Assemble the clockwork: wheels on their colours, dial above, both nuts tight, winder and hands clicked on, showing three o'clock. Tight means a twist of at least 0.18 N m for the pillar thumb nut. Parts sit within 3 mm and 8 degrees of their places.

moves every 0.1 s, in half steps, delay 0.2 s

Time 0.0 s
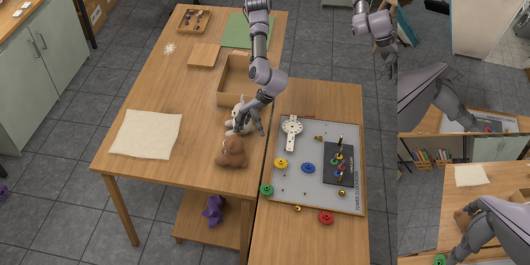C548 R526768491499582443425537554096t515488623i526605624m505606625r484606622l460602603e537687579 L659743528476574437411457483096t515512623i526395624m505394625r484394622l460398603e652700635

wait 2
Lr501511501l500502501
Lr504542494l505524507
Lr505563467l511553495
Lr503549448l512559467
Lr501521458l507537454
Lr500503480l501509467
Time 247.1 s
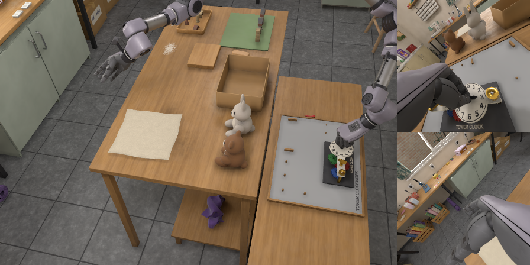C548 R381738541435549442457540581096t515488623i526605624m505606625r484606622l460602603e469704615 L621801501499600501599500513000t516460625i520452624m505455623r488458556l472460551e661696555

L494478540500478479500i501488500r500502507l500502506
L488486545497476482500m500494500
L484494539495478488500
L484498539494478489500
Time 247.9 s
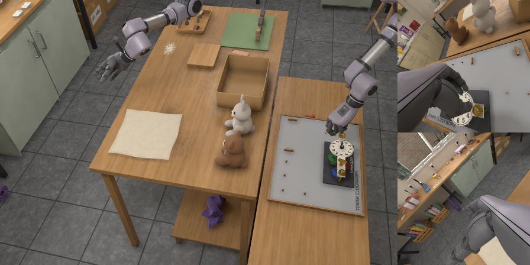C548 R381738541435549442457540581096t515488623i526605624m505606625r484606622l460602603e469704615 L617794515520598499589482542025t515473624i522433625m505433625r489460566l473463560e672689569

L486508565476460488500
L484510568471454491500
L484510573467452495500
L483512575464450498500
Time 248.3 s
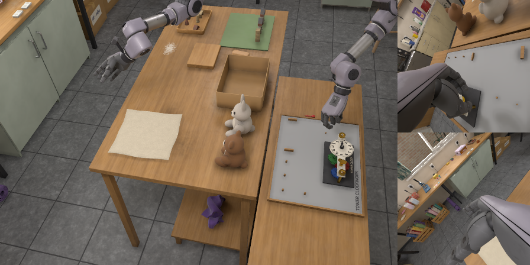C548 R381738541435549442457540581096t515488623i526605624m505606625r484606622l460602603e469704615 L615795526529595492574482565025t515473624i522433625m505433625r489460566l473463560e669699590

L484514576466452505500
L483516578468452512500
L487520579471454518500
L487520579473454525500
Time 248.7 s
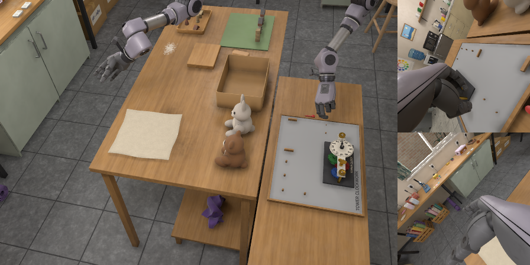C548 R381738541435549442457540581096t515488623i526605624m505606625r484606622l460602603e469704615 L611797542533592481545502589025t515473624i522433625m505433625r489460566l473463560e653710623

L488520575475458529500
L487522573477462533500
L489522562482472530500
L492520552485478527500
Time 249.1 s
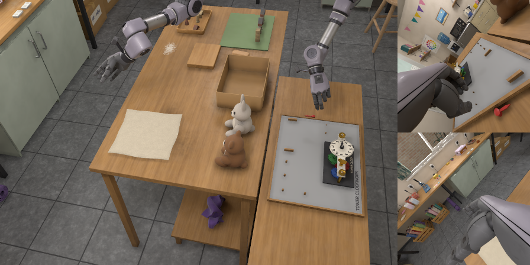C548 R381738541435549442457540581096t515488623i526605624m505606625r484606622l460602603e469704615 L608801559525593472511526596025t515473624i522433625m505433625r489460566l473463560e642709638

L495518536489484522500
L497514519493490515500
L499508507496496510500
hold
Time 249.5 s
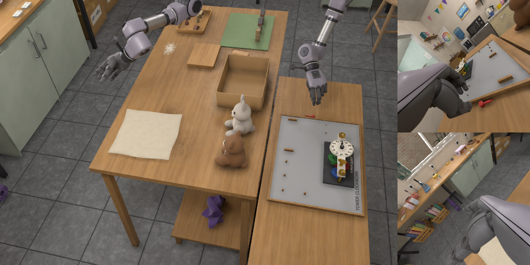C548 R381738541435549442457540581096t515488623i526605624m505606625r484606622l460602603e469704615 L606806568512593465490537592025t515473624i522433625m505433625r489460566l473463560e636709643

hold
hold
hold
hold
hold
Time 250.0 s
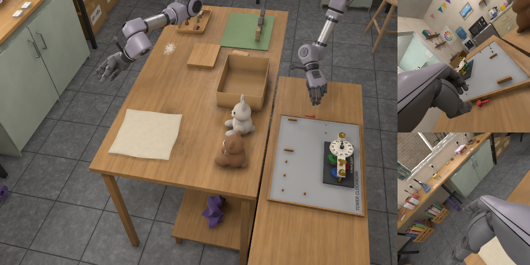C548 R381738541435549442457540581096t515488623i526605624m505606625r484606622l460602603e469704615 L606806569510593464489537592025t515473624i522433625m505433625r489460566l473463560e637709643

L503504479502502501500
L503510457505506504500
L506514444508508507500
L505520449509508505500
L504528461507508504500
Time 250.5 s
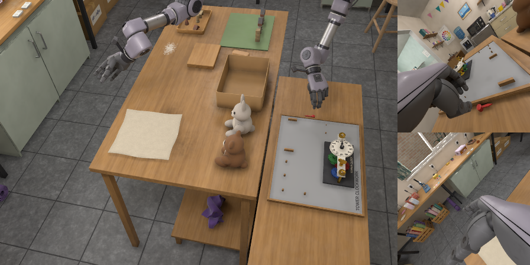C548 R381738541435549442457540581096t515488623i526605624m505606625r484606622l460602603e469704615 L606808563507594466491534593025t515473624i522433625m505433625r489460566l473463560e639710640

L501530474505506504500
L501530490
L500528497
L500520500502500501500
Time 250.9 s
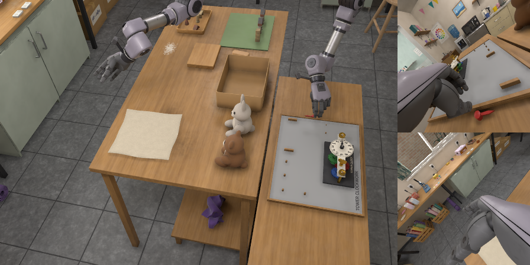C548 R381738541435549442457540581096t515488623i526605624m505606625r484606622l460602603e469704615 L607813556503595470495530595025t515473624i522433625m505433625r489460566l473463560e642714631

L500512500
hold
L499502502
hold
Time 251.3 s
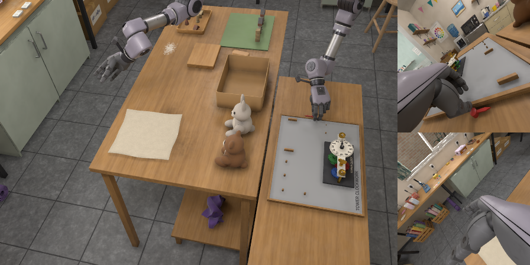C548 R381738541435549442457540581096t515488623i526605624m505606625r484606622l460602603e469704615 L607817556502596471494529595025t515473624i522433625m505433625r489460566l473463560e641717628

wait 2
L500504500
L500510500
L500512500
L500498500
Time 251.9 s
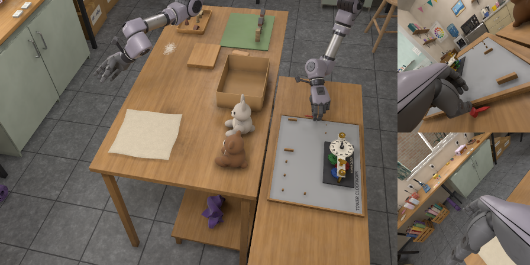C548 R381738541435549442457540581096t515488623i526605624m505606625r484606622l460602603e469704615 L607818556502596471494529595025t515473624i522433625m505433625r489460566l473463560e641717628

L500494500t500501501
hold
hold
hold
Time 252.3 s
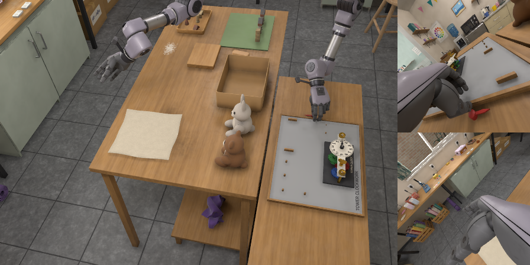C548 R381738541435549442457540581096t515488623i526605624m505606625r484606622l460602603e469704615 L607818556502596471494529596025t515474624i522433625m505433625r489460566l473463560e641717628

hold
L500502503
L502504504
L502504507
L502504507
L502504510
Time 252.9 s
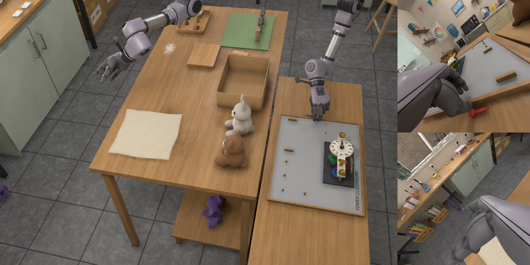C548 R381738541435549442457540581096t515488623i526605624m505606625r484606622l460602603e469704615 L607819556502596471494529595025t515473625i522433625m505433625r489460566l473463560e641717628

L502502510
L504500511
L504500514
L504500514
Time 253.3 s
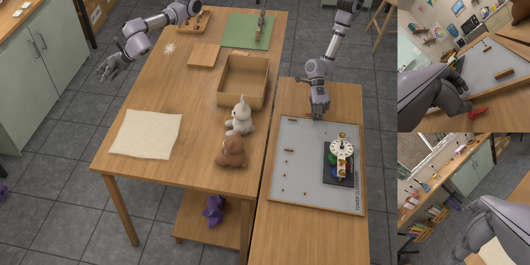C548 R381738541435549442457540581096t515488623i526605624m505606625r484606622l460602603e469704615 L607819558502596471494529595025t515473625i522433625m505433625r489460566l473463560e641717629

L502500513
L502500510
L502500507
L502500504
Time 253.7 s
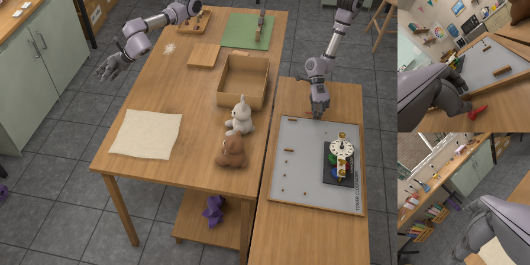C548 R381738541435549442457540581096t515488623i526605624m505606625r484606622l460602603e469704615 L608819561502596471494529595025t515473625i522433625m505433625r489460566l473463560e641716630

hold
hold
L500486500
L499474502
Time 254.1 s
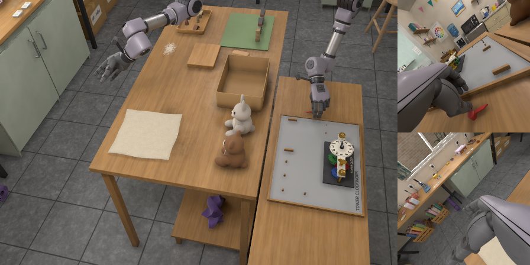C548 R381738541435549442457540581096t515488623i526605624m505606625r484606622l460602603e469704615 L608819562502596471494529595025t515473625i522433625m505433625r489460566l473463560e641716630

L501478511510494501500
L500490521520486504500
L499500528529482506500
L501508527530482505500
